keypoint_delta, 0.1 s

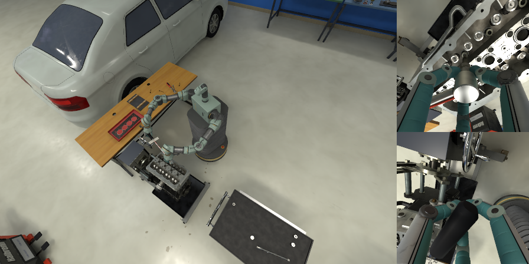R -673 1553 862, -16 97 -19, 74 24 63, 5, tips 0 -10 146, 9 5 147, -9 5 146. L -412 1532 555, -9 99 -13, 66 -4 -75, 15, tips 0 21 146, 12 -5 145, -12 -6 145. Base. Camera 2515, -7 87 49, 100 9 0

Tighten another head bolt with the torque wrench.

R500499500503501503497498498t500503498i500500500m500496499 L499499500509499493495500508t501465477i468524468m524523479 B500500500
